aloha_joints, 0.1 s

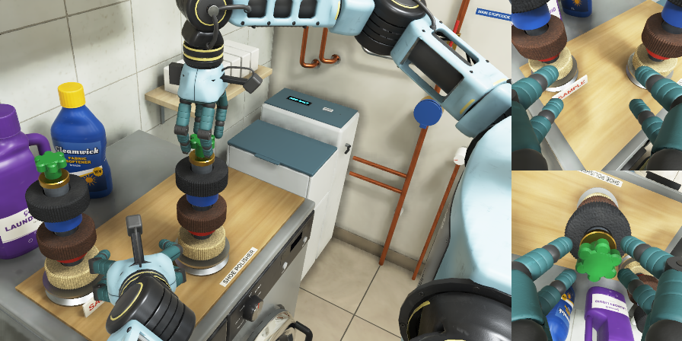R joints 115 20 -102 76 -67 93 125, 519 -77 284, 0 0 -100, -32 95 0, 43, tips 18 -30 131, 19 30 131, -19 30 131, -19 -30 131. L joints 81 73 -99 133 -147 27 -39, 492 120 173, 66 -56 -50, -64 -77 0, 70, tips 19 43 131, 19 -43 131, -19 -43 131, -19 43 131. Torso joints 731. Base. Camera 130 452 678, 39 -72 -57, -85 -51 7
[1.416, 1.269, -1.726, 2.313, -2.567, 0.480, -0.686, 0.62, 0.019, 0.043, 0.131, 0.019, -0.043, 0.131, -0.019, -0.043, 0.131, -0.019, 0.043, 0.131, 2.008, 0.355, -1.778, 1.322, -1.169, 1.626, 2.181, 0.39, 0.018, -0.030, 0.131, 0.019, 0.030, 0.131, -0.019, 0.030, 0.131, -0.019, -0.030, 0.131, 0.731, 0.000, 0.000, 0.000]

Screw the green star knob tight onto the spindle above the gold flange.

[1.416, 1.269, -1.726, 2.313, -2.567, 0.480, -0.686, 0.62, 0.019, 0.043, 0.131, 0.019, -0.043, 0.132, -0.019, -0.043, 0.131, -0.019, 0.043, 0.131, 1.967, 0.362, -1.718, 1.322, -1.217, 1.657, 1.601, 0.38, 0.018, -0.030, 0.131, 0.019, 0.029, 0.131, -0.019, 0.030, 0.131, -0.019, -0.030, 0.131, 0.731, 0.000, 0.000, 0.000]
